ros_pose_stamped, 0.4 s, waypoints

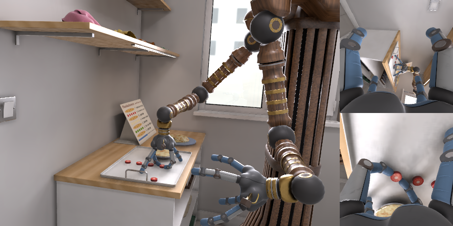R 512 65 4, 0 0 -100, 85 -53 0, 28, tips 0 -24 162, 141 0 162, 0 24 162, -141 0 162. L 239 561 142, 92 -31 -25, 39 62 67, 195, tips 0 110 179, 110 0 179, 0 -110 179, -110 0 179. Base. Camera 213 1417 512, 20 -97 -16, -98 -21 5
right_pose: {position: {x: 0.5124, y: 0.0651, z: 0.0041}, orientation: {x: -0.876, y: -0.482, z: 0.002, w: 0.001}}
right_gripper: {position: 0.0283}
right_thumb: {thumb_x: 0.0000, thumb_y: -0.0238, thumb_z: 0.1621}
right_index: {index_x: 0.1410, index_y: -0.0001, index_z: 0.1617}
right_middle: {middle_x: -0.0001, middle_y: 0.0240, middle_z: 0.1624}
right_ring: {ring_x: -0.1410, ring_y: 0.0000, ring_z: 0.1616}
left_pose: {position: {x: 0.2391, y: 0.5614, z: 0.1423}, orientation: {x: 0.411, y: 0.676, z: 0.136, w: 0.596}}
left_gripper: {position: 0.1954}
left_thumb: {thumb_x: 0.0000, thumb_y: 0.1097, thumb_z: 0.1789}
left_index: {index_x: 0.1097, index_y: 0.0000, index_z: 0.1789}
left_middle: {middle_x: -0.0004, middle_y: -0.1100, middle_z: 0.1788}
left_ring: {ring_x: -0.1098, ring_y: 0.0000, ring_z: 0.1788}
base: {forward: 0.0000, left: 0.0000, turn_left: 0.000}

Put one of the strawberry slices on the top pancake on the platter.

right_pose: {position: {x: 0.5124, y: 0.0655, z: 0.0076}, orientation: {x: -0.876, y: -0.482, z: 0.003, w: 0.001}}
right_gripper: {position: 0.0258}
right_thumb: {thumb_x: 0.0000, thumb_y: -0.0232, thumb_z: 0.1616}
right_index: {index_x: 0.1359, index_y: -0.0001, index_z: 0.1660}
right_middle: {middle_x: -0.0001, middle_y: 0.0222, middle_z: 0.1617}
right_ring: {ring_x: -0.1349, ring_y: 0.0000, ring_z: 0.1660}
left_pose: {position: {x: 0.2390, y: 0.5613, z: 0.1424}, orientation: {x: 0.412, y: 0.676, z: 0.137, w: 0.595}}
left_middle: {middle_x: 0.0000, middle_y: -0.1098, middle_z: 0.1788}
base: {forward: 0.0001, left: 0.0000, turn_left: 0.000}
